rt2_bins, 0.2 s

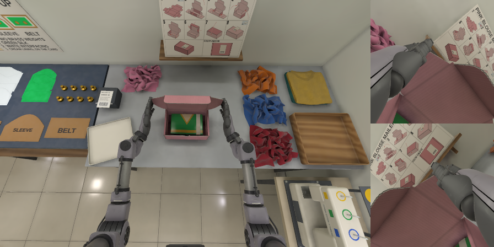R 525 -131 981, 43 90 0, 90 -43 1, 30, tips 55 104 74, 31 145 94, 5 154 102, -20 146 96, -44 122 85. L 529 113 982, 40 -92 0, -92 -40 0, 31, tips 55 -104 74, 31 -146 94, 5 -154 102, -20 -147 95, -44 -122 85. Base. Head 0 69. Camera 216 0 1654, 36 0 -93, 0 -100 0

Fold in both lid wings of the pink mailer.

0 119 132 128 128 128 128 179 128 128 128 128 128 129 128 128 128 128 128 128 128 128 128 120 125 128 128 128 128 179 128 128 128 128 128 128 128 128 128 128 127 127 128 128 128 128 128 128 128 128
